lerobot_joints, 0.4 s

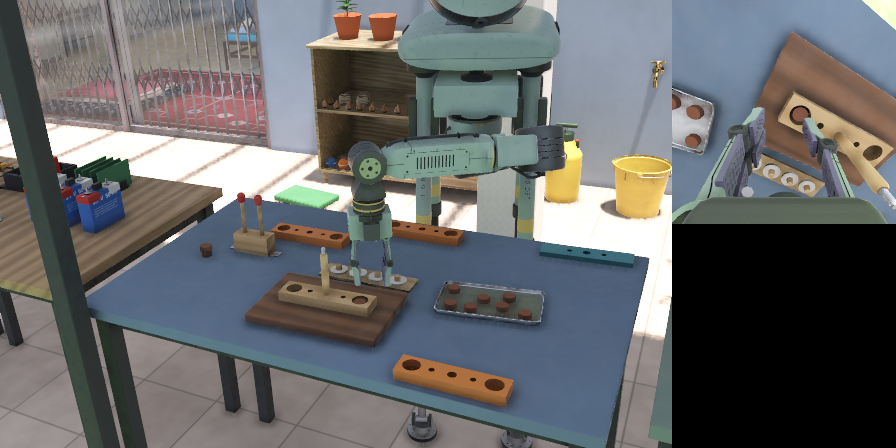R joints -31 109 85 100 -110 -91 -86, 689 -185 104, 0 0 -100, 27 -96 0, 46. Torso joints 589. Base. Camera 1984 62 826, -88 -22 -42, -21 98 -6
{"j1.pos": -30.7, "j2.pos": 109.5, "j3.pos": 85.1, "j4.pos": 99.9, "j5.pos": -109.8, "j6.pos": -91.1, "j7.pos": -86.1, "grip.pos": 38, "t1.pos": 588.9, "forward.pos": 0.0, "left.pos": 0.0, "turn_left.pos": 0.0}

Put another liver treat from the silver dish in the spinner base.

{"j1.pos": -47.4, "j2.pos": 108.5, "j3.pos": 79.4, "j4.pos": 111.2, "j5.pos": -111.3, "j6.pos": -92.6, "j7.pos": -77.7, "grip.pos": 32, "t1.pos": 587.8, "forward.pos": -0.2, "left.pos": 0.0, "turn_left.pos": 0.0}
